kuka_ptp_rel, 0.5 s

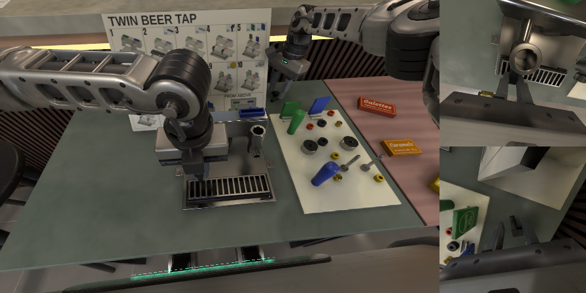R joints 92 21 -123 35 -52 77 66, 592 -256 37, -9 15 -99, 86 52 0, 35. L joints 85 19 -89 124 -94 92 -77, 283 18 95, -1 0 -100, -1 -100 0, 16. Torso joints 332. Base. Head -6 55. Camera 111 -7 428, 57 -6 -82, -10 -99 0

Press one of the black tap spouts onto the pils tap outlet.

R: PTP_REL {A1 -1.06, A2 -1.27, A3 0.25, A4 -3.00, A5 0.33, A6 0.96, A7 -1.21}
L: PTP_REL {A1 -0.06, A2 0.57, A3 0.01, A4 -4.28, A5 -0.20, A6 -0.41, A7 -4.71}
L: GRIP(8.2)
SET_base({forward -0.7, left 0.1, turn_left 0.00})
